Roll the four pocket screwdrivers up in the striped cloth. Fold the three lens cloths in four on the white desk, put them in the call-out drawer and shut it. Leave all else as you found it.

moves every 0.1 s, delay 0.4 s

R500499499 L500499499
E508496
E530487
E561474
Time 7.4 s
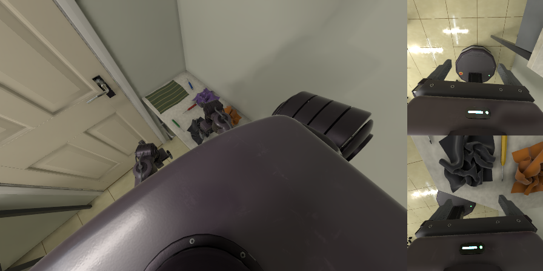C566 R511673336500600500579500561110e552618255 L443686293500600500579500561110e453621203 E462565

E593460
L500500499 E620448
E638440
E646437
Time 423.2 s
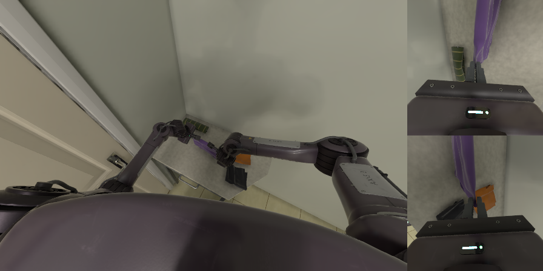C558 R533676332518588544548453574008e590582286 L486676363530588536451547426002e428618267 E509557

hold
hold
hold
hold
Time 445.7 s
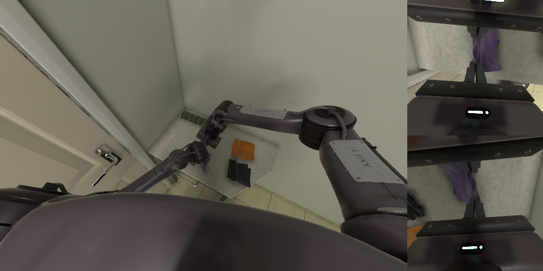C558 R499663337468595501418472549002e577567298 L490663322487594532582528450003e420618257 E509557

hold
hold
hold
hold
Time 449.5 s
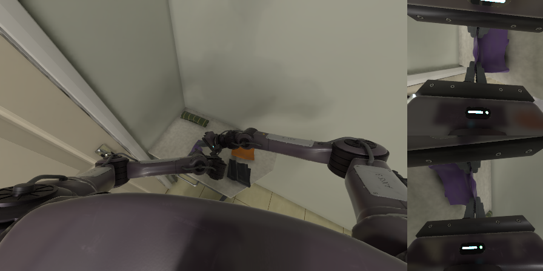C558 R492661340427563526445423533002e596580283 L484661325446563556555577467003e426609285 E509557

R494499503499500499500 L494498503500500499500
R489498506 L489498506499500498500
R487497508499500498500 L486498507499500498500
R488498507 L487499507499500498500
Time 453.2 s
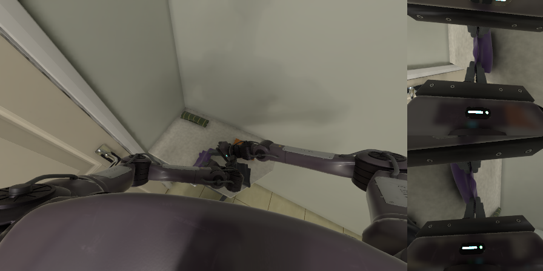C558 R510669330427564525445423533002e607579274 L501670315447563556555577467003e443611287 E509557

R508511494499500498500 L508512494499500498500
R508512494499500497500 L508512494498500497500
R509516494497500494500 L509516493496500494500
R509519494495500491500 L508518493495500491500
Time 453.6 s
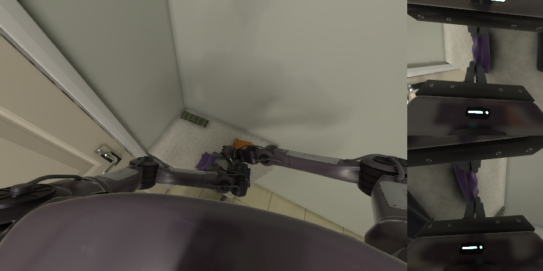C558 R515674327427564525444424533002e609580271 L506674312447563556555576467003e449612285 E509557

R504512497496500493500 L504512496497500493500
hold
R499499500
hold
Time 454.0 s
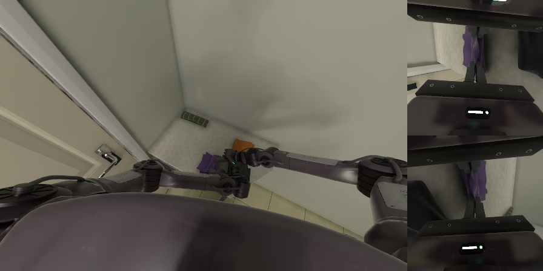C558 R519680325432570522439429536002e609581271 L511681309451569553560571463003e452613283 E509557

R500497499500501499500 L499497498499500499500
R500487499497501495500 L499488498496500495500
R499477499495500490500 L499477498494500491500
R499472499493500488500e498475517 L499472498493500488500
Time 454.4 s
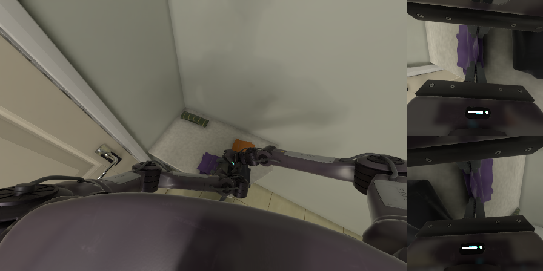C558 R520683324435573520436433538002e608581272 L512683309454572552564567462003e451614282 E509557

R500472498493500488500 L499472498493500488500
R501477497492499487500 L500478497493500488500
R501484496492500486500 L502485495493500488500
R502487495492500486500 L502487494493500487500
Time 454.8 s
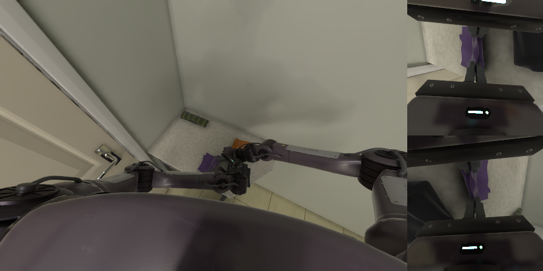C558 R520676324442580516431441542002e608577274 L512676309462580547570558458003e445614281 E509557

R503487494492500486500 L502487494492500487500
R503486494492500486500 L502487494492500487500
R502486495492500486500 L502487494493500487500
R502486495492500486500 L502487494493500487500
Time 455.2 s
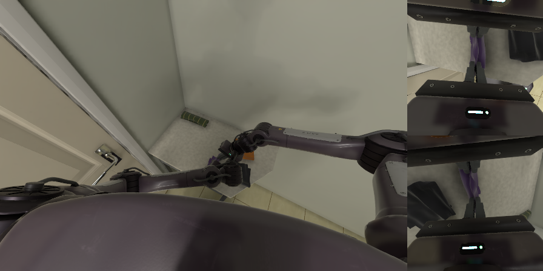C558 R521667323459591506421461547002e605568281 L513667307478590537579539452003e436616275 E509557

R503487495493500487500 L502487495493500488500
R502492496495500491500 L501492496495500493500
R501497498
L501500499500500500500
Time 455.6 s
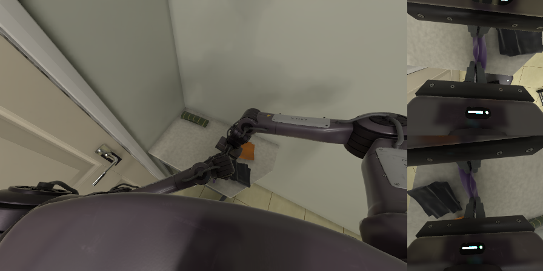C558 R523662321477597495415483551002e597563289 L514662305497597526584516449003e431620262 E509557

hold
hold
hold
hold
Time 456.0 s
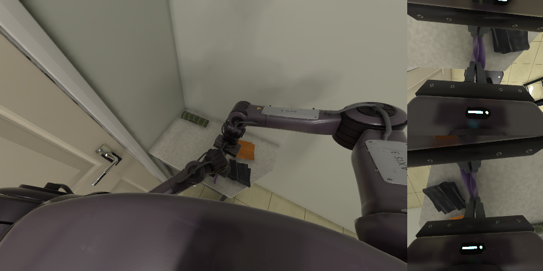C558 R523659320487599489414495551002e590560294 L514659304506598520585505448003e433622251 E509557

hold
hold
hold
hold
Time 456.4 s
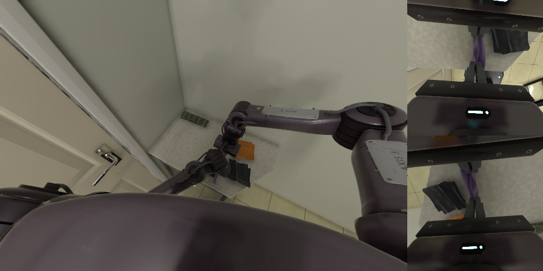C558 R523659320487599489414495551002e590560294 L514659305506598520585505448003e433622251 E509557

hold
hold
hold
hold
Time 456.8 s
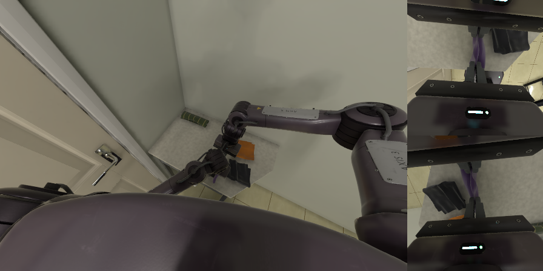C558 R523659320487599489414495551002e590560294 L514659305506598520585505448003e433622251 E509557

hold
hold
R498505500500500499500 L498505499500500498500
R497510500499500498500 L497511500499500497500
